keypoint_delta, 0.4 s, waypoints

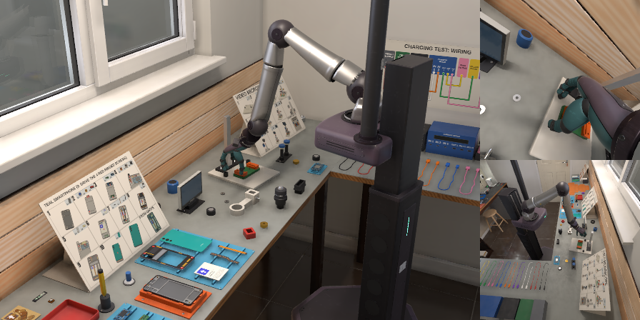R -36 981 2051, 2 100 2, -80 1 60, 62, tips 15 8 124, 24 85 125, 6 85 125, -10 41 63, -22 39 58. Base. Camera 1053, 0 42 91, 100 1 0

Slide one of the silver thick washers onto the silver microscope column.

R494497490503500497496500503t500500500i500501500m500501500r500499503l500500502
